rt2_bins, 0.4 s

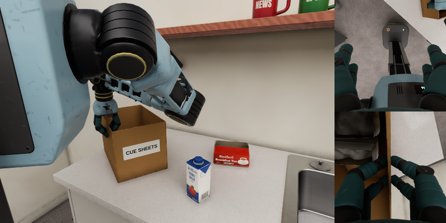R 448 -98 168, 16 6 -99, -36 93 0, 0, tips 19 -7 130, 19 6 131, -19 6 131, -19 -7 131. L 319 92 483, 0 0 -100, 0 -100 0, 112, tips 19 66 131, 19 -66 131, -19 -66 131, -19 66 131. Camera -282 -272 454, 95 -7 -29, -8 -100 -4

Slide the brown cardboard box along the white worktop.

0 128 128 128 128 128 128 221 128 112 132 128 150 136 128 150 136 128 106 136 128 128 128 128 128 128 0 128 128 128 128 128 128 128 128 128 128 128 128
